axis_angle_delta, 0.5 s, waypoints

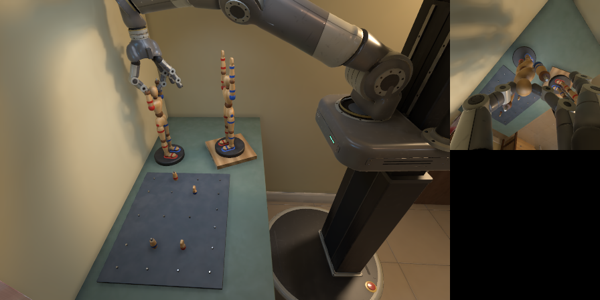R 734 -216 339, -2 1 -100, -79 -61 1, 25, tips 0 -28 175, 30 94 176, 0 21 177, -30 95 176. Base. Camera 432 596 692, 4 -77 -63, -100 -2 -4

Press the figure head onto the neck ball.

position: 0.0 0.0 0.2; rotation: 0.02 1.00 -0.05 0.3; gripper: 3.5; thumb: 0.0 -0.5 0.1; index: 0.0 0.0 0.0; middle: 0.0 0.5 0.1; ring: 0.0 0.0 0.0
